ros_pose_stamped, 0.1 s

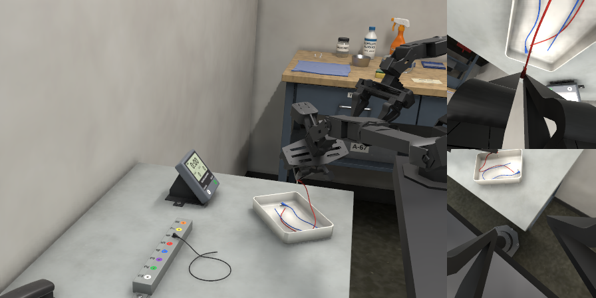R 297 -267 1030, 39 42 -82, 75 -66 2, 66. L 433 -62 955, 36 -51 -78, 78 62 -4, 5. Camera 350 1075 1440, 21 -91 -36, -97 -24 4
right_pose: {position: {x: 0.2971, y: -0.2666, z: 1.0305}, orientation: {x: -0.869, y: -0.396, z: -0.274, w: 0.115}}
right_gripper: {position: 0.0660}
left_pose: {position: {x: 0.4330, y: -0.0625, z: 0.9553}, orientation: {x: 0.405, y: 0.852, z: -0.161, w: 0.289}}
left_gripper: {position: 0.0050}

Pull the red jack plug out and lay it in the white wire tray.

right_pose: {position: {x: 0.2971, y: -0.2666, z: 1.0304}, orientation: {x: -0.869, y: -0.396, z: -0.274, w: 0.114}}
left_pose: {position: {x: 0.4490, y: -0.0810, z: 0.9284}, orientation: {x: 0.413, y: 0.857, z: -0.154, w: 0.266}}
left_gripper: {position: 0.0000}
